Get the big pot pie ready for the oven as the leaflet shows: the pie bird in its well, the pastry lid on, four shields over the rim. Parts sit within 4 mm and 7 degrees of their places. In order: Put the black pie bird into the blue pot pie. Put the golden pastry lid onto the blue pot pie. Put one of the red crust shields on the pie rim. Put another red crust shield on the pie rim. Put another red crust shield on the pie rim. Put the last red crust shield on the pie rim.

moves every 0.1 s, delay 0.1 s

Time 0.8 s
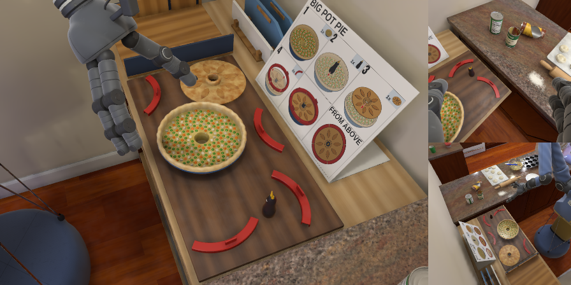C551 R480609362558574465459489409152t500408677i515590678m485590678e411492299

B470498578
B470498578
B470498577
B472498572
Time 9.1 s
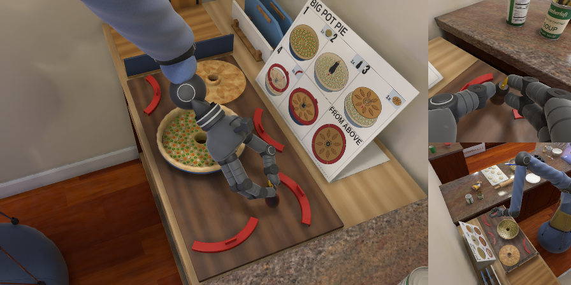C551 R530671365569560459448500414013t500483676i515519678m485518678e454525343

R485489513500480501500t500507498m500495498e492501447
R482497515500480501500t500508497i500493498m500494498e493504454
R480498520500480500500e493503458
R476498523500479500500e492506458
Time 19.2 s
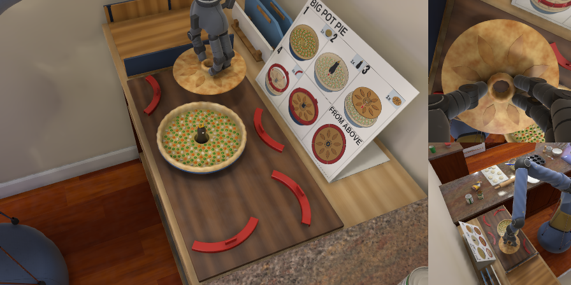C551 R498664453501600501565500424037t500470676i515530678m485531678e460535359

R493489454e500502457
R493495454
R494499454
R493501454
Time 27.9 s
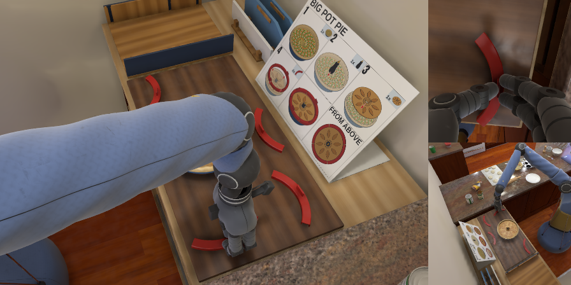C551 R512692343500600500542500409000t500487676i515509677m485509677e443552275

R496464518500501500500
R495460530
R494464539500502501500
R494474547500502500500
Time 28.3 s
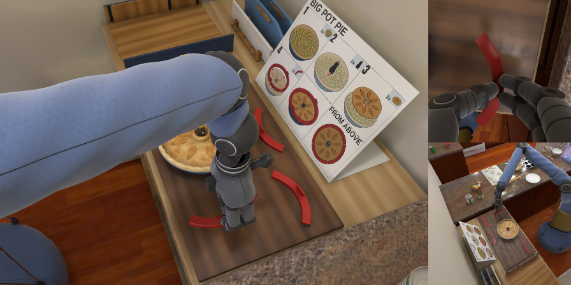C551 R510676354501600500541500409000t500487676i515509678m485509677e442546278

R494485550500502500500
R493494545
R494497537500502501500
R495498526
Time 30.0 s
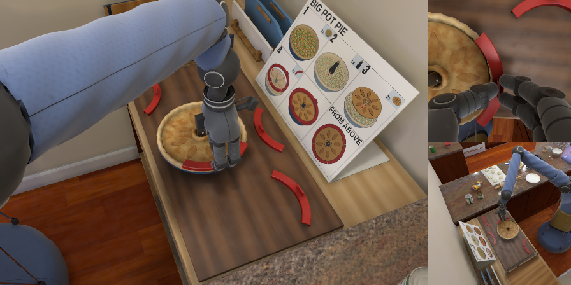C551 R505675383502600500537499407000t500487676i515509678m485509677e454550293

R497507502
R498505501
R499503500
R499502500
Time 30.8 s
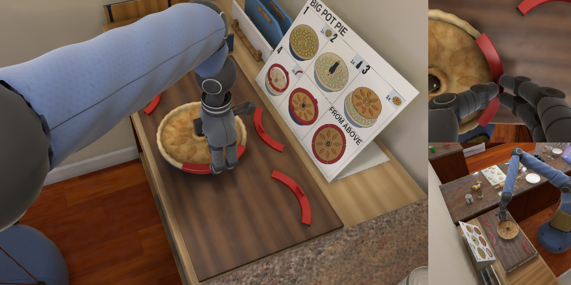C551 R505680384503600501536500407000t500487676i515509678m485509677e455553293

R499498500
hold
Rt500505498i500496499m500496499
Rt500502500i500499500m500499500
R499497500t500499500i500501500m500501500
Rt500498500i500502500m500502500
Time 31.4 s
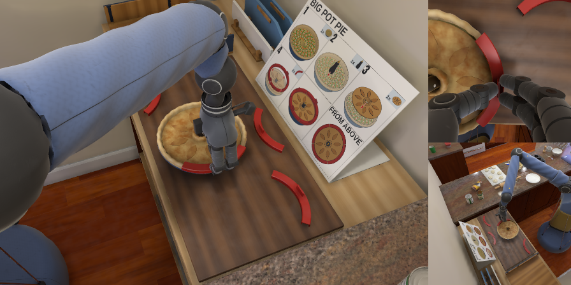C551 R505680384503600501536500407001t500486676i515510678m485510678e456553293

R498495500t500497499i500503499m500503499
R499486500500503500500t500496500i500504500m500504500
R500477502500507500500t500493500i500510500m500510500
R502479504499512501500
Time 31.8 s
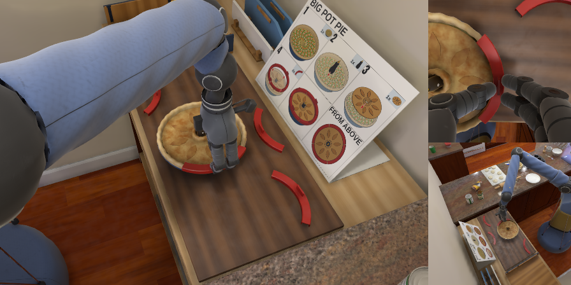C551 R505677384503600501533500406008t500482676i515513678m485513677e455552293

R504487507499517503500i500507500
R507495510499520503500t500498501
R509498512499520503500
R510499514499520502500
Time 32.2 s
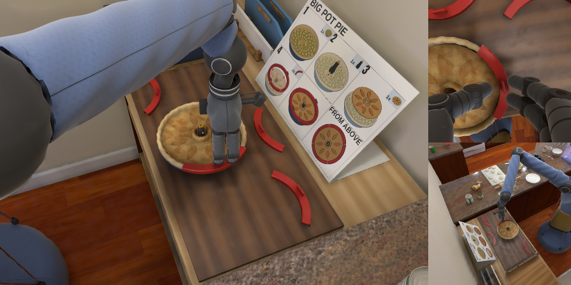C551 R507673388499600499509499400021t500477676i515521678m485521678e456550298

R512498517499520502500
R515497520499520502500
R517498523499519502500
R519498525498519501500
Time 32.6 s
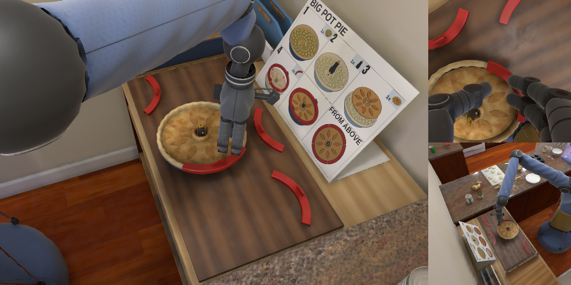C551 R514673395495600498480497402022t500477677i515521678m485521678e460548309

R520498526498520501500
R521498527498520501500
R521499527499520501500
R520500526498520501500
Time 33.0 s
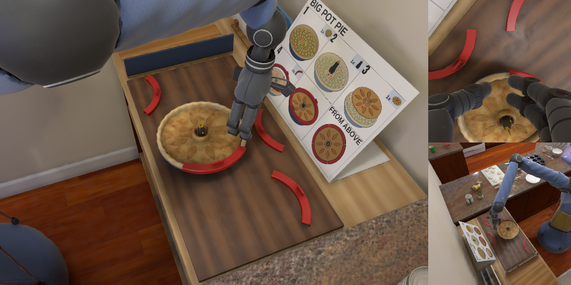C551 R524673408491599496450492414022t500477677i515521678m485521678e465547331

R518501524498520501500
R516504521498519501500
R514508518498519501500
R511511516497520501500e511520531
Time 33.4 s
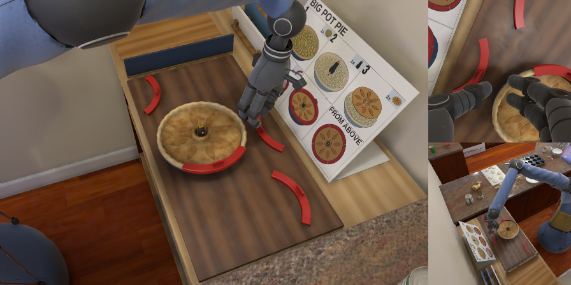C551 R530675416487599495430487429022t500477677i515521678m485521678e468549343

R509513514496520501500
R507513511496520501500
R506510508497519501500e503509527
R503506505498515500500
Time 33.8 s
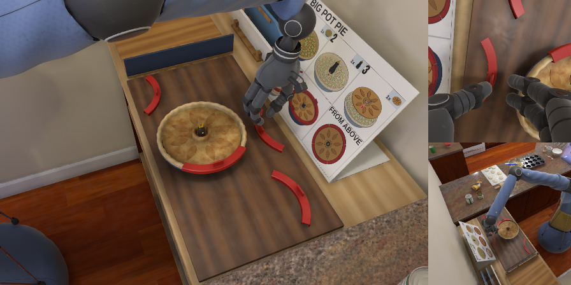C551 R535681421483598493413482453022t500477677i515521678m485521678e471555354

R501502503498510500500
R500500501499505500500
hold
hold
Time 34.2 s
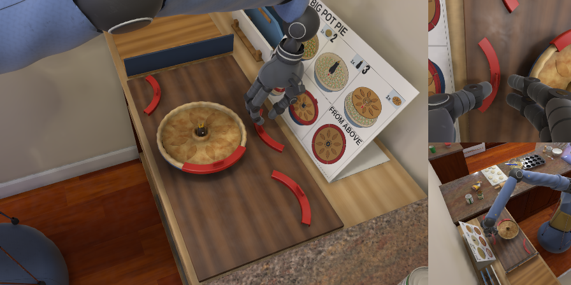C551 R536682423482598493408481465022t500477677i515521678m485521678e471556359

hold
R498502501
R499507502500501500500
R499513502
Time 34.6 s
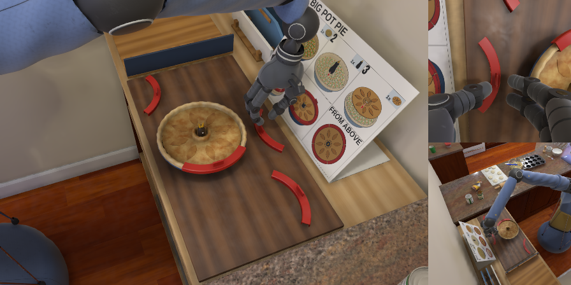C551 R536683423482598493408481465022t500477677i515521678m485521678e471556359

R500516502
R499516502
R499514501500501499500
R499511500
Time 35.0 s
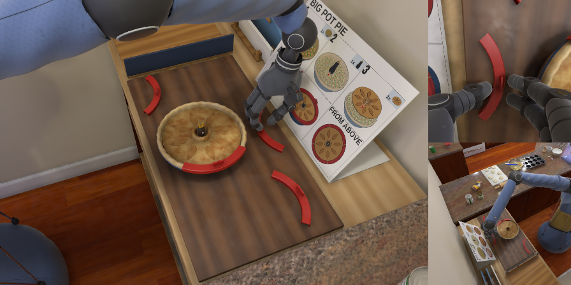C551 R536690424482598493408480466022t500477677i515521678m485521678e472560362

R498508499
R498505499
R498502500
R499500500501500498500
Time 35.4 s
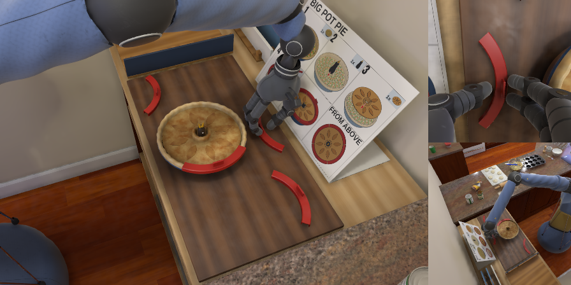C551 R536694424482598493408481467022t500477677i515521678m485521678e473562361

R499498500502500496500
R500496500502500494500
R501496500503500492500
R501496500503500492500
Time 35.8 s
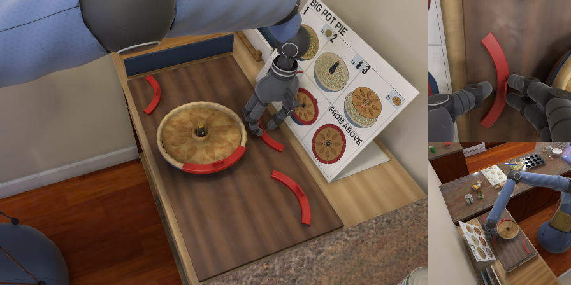C551 R537694424490599496406489466022t500477677i515521678m485521678e473561355

R500496500503500492500
R499496501502500493500
R498497500502500495500
R499498500501500497500
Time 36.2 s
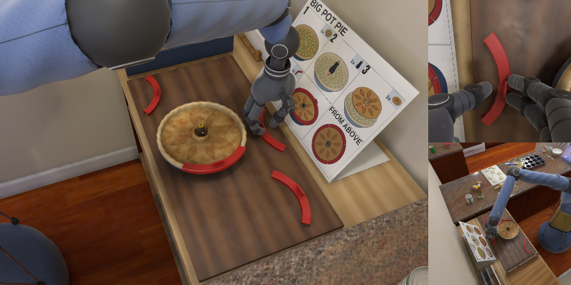C551 R538694425499600499406498466022t500477677i515521678m485521678e473561349

R499498499
hold
hold
Rt500505500i500496500m500497500
R498498500500501500500m500496500
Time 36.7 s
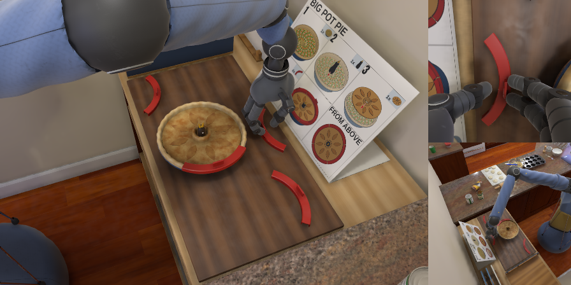C551 R538694424500600500406500466022t500477677i515521678m485521678e473560347

Rt500506500i500496500
R498499500500501500500t500505500i500495500m500496500
Rt500505500m500496500
Rt500505500i500495500m500496500
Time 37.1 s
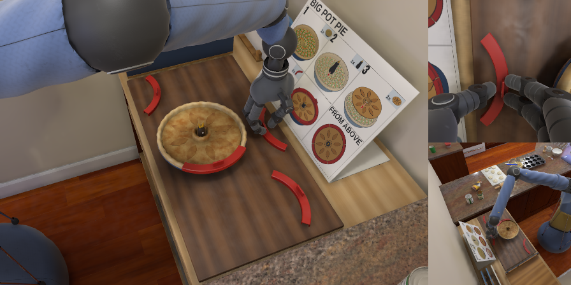C551 R538694424500600500405500467008t500485677i515515678m485516678e473561347

Rt500505500i500495500m500496500
Rt500505500i500495500m500496500
Rt500504500i500495500m500496500
Rt500502499i500499499m500499500
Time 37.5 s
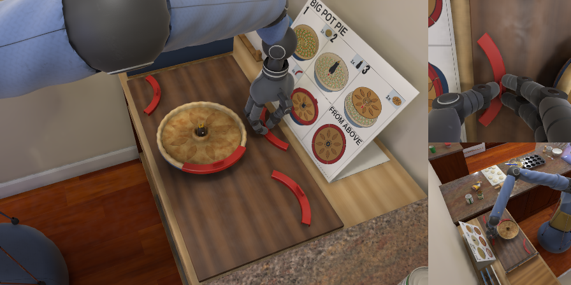C551 R538694425500600500405500467001t500489677i515512678m485513678e473561347

R499497499t500505497i500497498m500498498
R499494499t500508496i500495497m500496498
R497489499t500508496i500494497m500495497
R493480498i500494498m500494498
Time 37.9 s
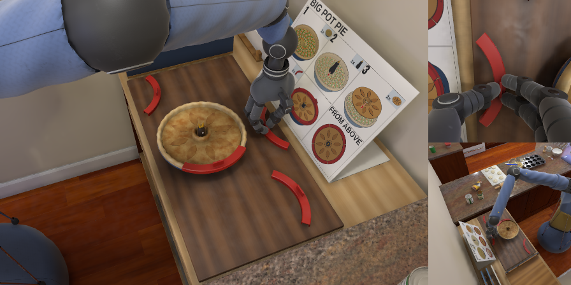C551 R538693424500600500405500467000t500490676i515512678m485513678e473560346

R488472497e497494489
R481465494
R474462491
R467461488
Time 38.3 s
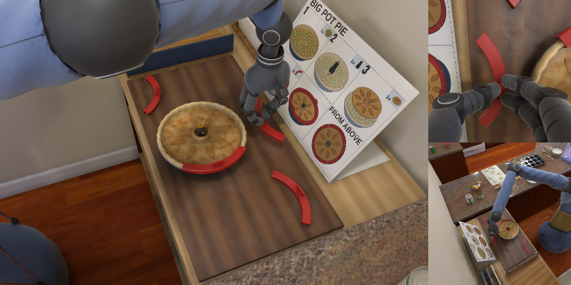C551 R532681422500600500406500467000t500490676i515512678m485513678e471556340

R462462487
R459468486500499501500
R458476486
R457485486499499501500e490491478
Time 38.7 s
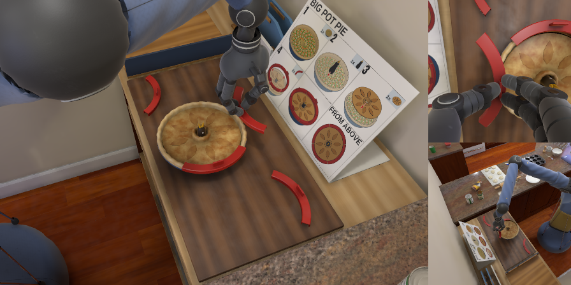C551 R517667417501600501406501466000t500490676i515511678m485513678e466551326

R457492486e486481485
R457496486499499501500e486480486
R457499485e490492481
R457502484e495505477
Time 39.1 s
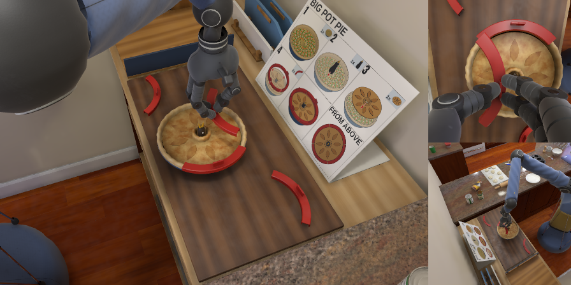C551 R500665411501600500406501465000t500490676i515511678m485513678e460544316

R458506485499499501500e498512477
R460509486e497508482
R462512488e494497490
R467511490e494496491
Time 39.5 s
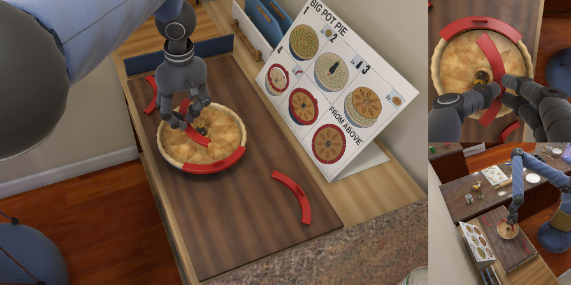C551 R481669405501600500407501464000t500490676i515511678m485513678e457545305

R472510491e498503491
R481507494
R489504496
R495501498
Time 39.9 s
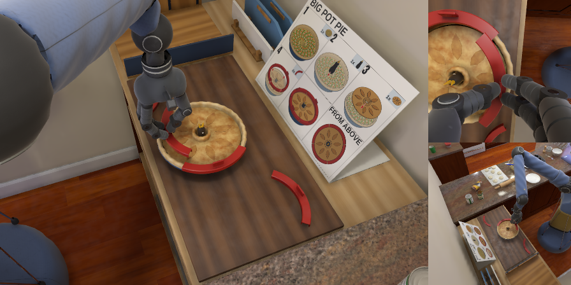C551 R473672402501600500407500464000t500490676i515511678m485513678e456546303

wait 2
R498498500
hold
R497499500
R495499499
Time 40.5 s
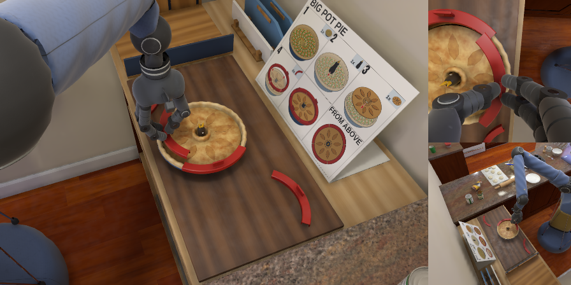C551 R472673402500600499407500464000t500490676i515511678m485513678e456546302

R492502498
R490505497499501499500
R490508497
R492509498499501499500
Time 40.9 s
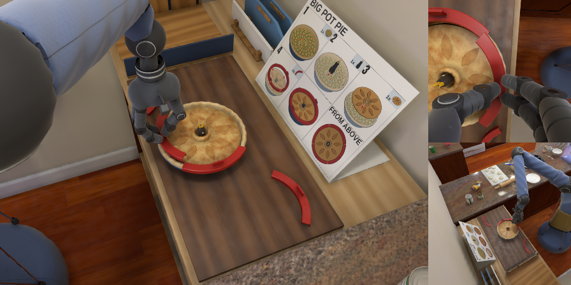C551 R470675401501600499406500465000t500490676i515511678m485513678e457547302

R495509499
R497507499
R498505500
R498504500
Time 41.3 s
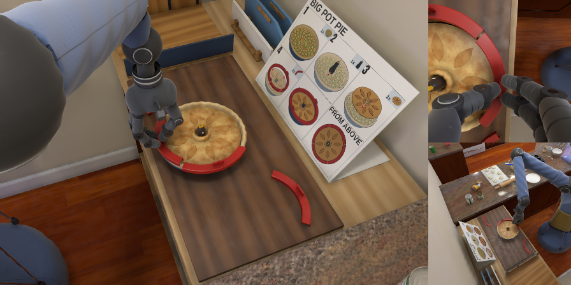C551 R468679400501600498406500466000t500490676i515511678m485513678e458548303

R499502500
R499501500
hold
hold
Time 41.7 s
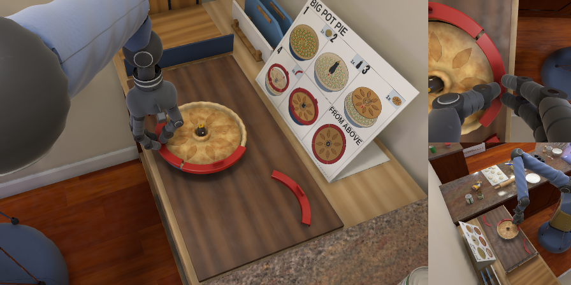C551 R468681400501600498406500466000t500490676i515512678m485513678e458549304

hold
Rt500503499i500497499m500497499
R498497500t500501500i500499500m500499500
Rt500499500i500502500m500502500
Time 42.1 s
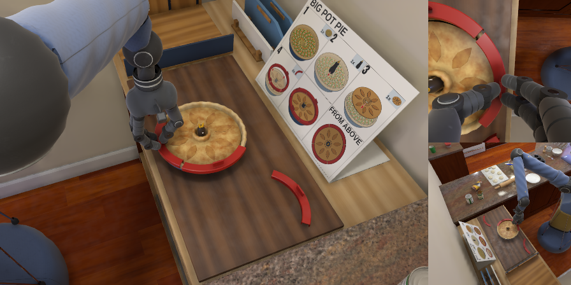C551 R468680400501600498406500466000t500490676i515512678m485513678e458549304

R499495500t500497500i500503500m500503500
R498488504t500496500i500504500m500504500
R497481511500501500500t500490500i500508500m500508500
R495484523500503500500t500488500i500509500m500509500
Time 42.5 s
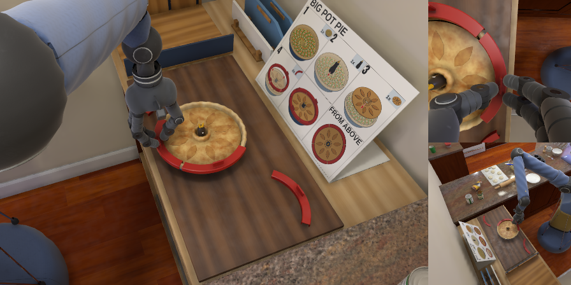C551 R468677402501600498406500466007t500486677i515515678m485516678e458548304

R493492535500504500500m500506500
R491498546500505500500i500504500m500503500
R490499552501507500500i500502500
R490499555502508501500
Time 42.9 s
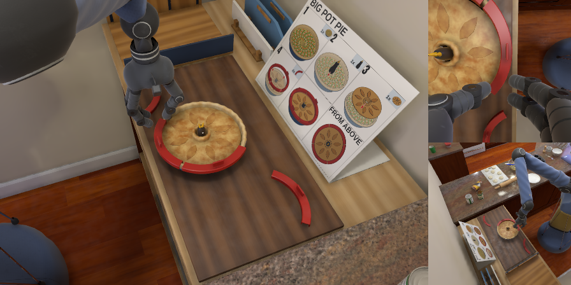C551 R465675417501600497404500472026t500475677i515523678m485523678e459539319

R490499555502509501500
R490501555502509500500
R490505554502508500500
R491512549502506500500
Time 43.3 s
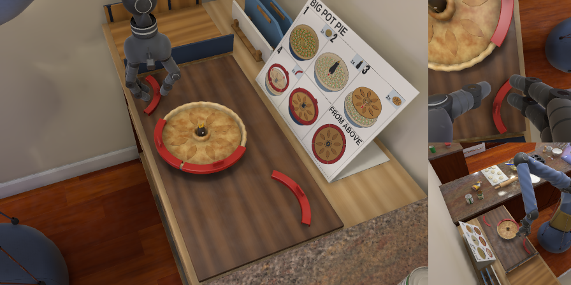C551 R461676440500600498401500484026t500475677i515524678m485524678e460534344

R492516541502505500500
R494514529502504500500
R496509518
R498503508
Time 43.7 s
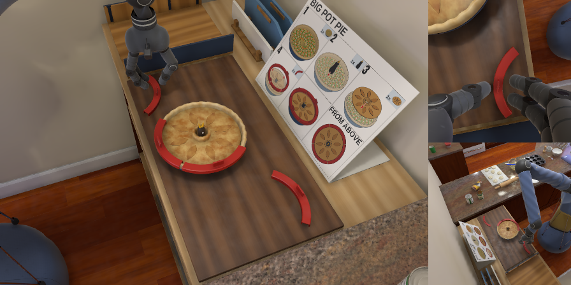C551 R459682456500600499400500491026t500475677i515524678m485524678e461535363

hold
hold
hold
R499504501t500505500i500495500m500496500
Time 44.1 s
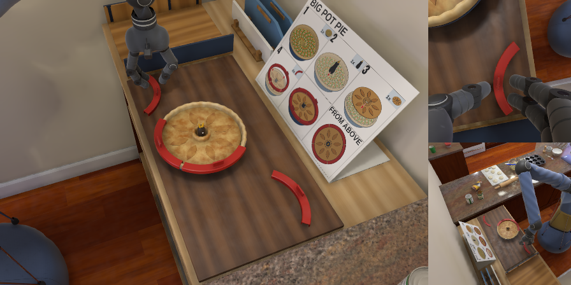C551 R459683457500600500400500491026t500475677i515524678m485524678e461536365

R499510503
R500515504500501500500t500505500i500495500m500496500
R500516504t500505500i500495500m500496500
R499516503t500505500i500495500m500496500
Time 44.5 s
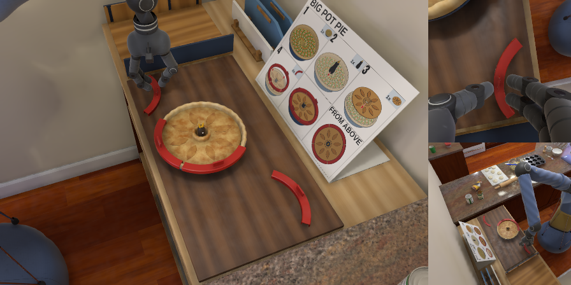C551 R459688458500600500400500492017t500480677i515519678m485520678e462538368

R499512502t500505500i500495500m500496500
R498508500t500505500i500495500m500496500
R498504500t500505500i500495500m500496500
Rt500505500i500494500m500496500
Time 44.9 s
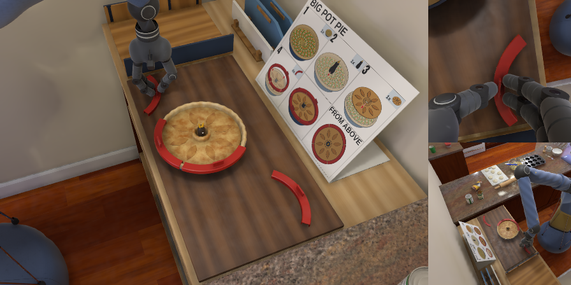C551 R459693459500600500400500492005t500486677i515513678m485515678e463541371

Rt500505500i500494500m500495500
Rt500500499i500499499m500495500
Rt500503498i500497498m500499499
Rt500506497i500495497m500498498
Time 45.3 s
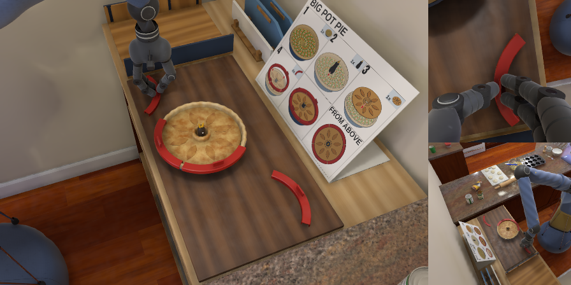C551 R459693459500600500400500492001t500487677i515511679m485512679e463541371

Rt500510496i500493497m500497498
R499497499m500495498
R499494499
R500490499e502502494
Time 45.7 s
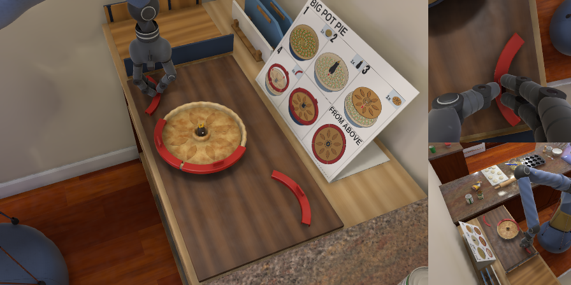C551 R459693459500600500400500492000t500489676i515510678m485512678e463542371

R503481497e500497489
R507473494500499500500
R513465489500498500500
R520462484500498500500
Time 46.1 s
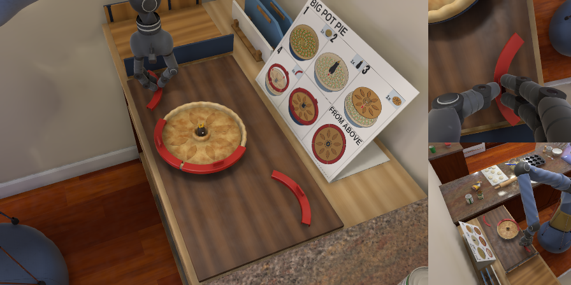C551 R461685457500600500400500491000t500489676i515510678m485512678e462539366

R527461480500497500500
R531463477499496500500
R533469476499495500500
R534475475499495499500
